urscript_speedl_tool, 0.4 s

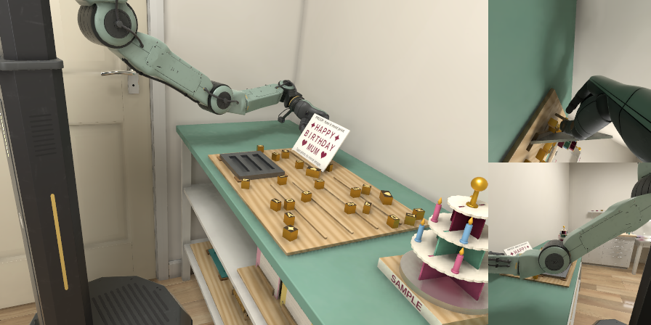R 273 396 1224, -10 39 -91, 99 13 -6, 9, tips 20 36 149, 21 75 150, 8 52 89, -13 49 80. Base. Camera 452, 2 38 93, 100 -6 0

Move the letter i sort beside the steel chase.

speedl(in_tool([0.022, -0.014, 0.061, 0.15, -0.09, 0.02]), a=5)
rq_move(236)
set_thumb([0.000, 0.000, 0.000])
set_index([0.000, 0.000, 0.000])
set_middle([0.000, 0.000, 0.000])
set_ring([0.000, 0.000, 0.000])
set_base([0.000, 0.000, 0.000])
